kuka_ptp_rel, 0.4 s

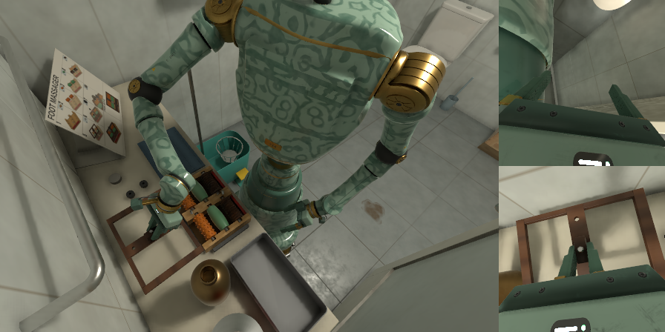R joints 59 30 -87 89 48 -87 -63, 542 -177 873, 54 -18 -82, -32 -95 0, 20. L joints -21 19 -27 69 125 -25 -153, 176 135 635, 46 -62 -64, 89 29 36, 110. Torso joints 414. Base. Camera 618 162 1606, -50 -25 -83, -53 85 6

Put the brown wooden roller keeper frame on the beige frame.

R: PTP_REL {A1 -4.89, A2 1.93, A3 -1.44, A4 16.88, A5 1.51, A6 -17.44, A7 16.25}
R: GRIP(9.4)
L: PTP_REL {A1 0.01, A2 0.03, A3 -0.05, A4 0.05, A5 -0.04, A6 0.06, A7 0.06}
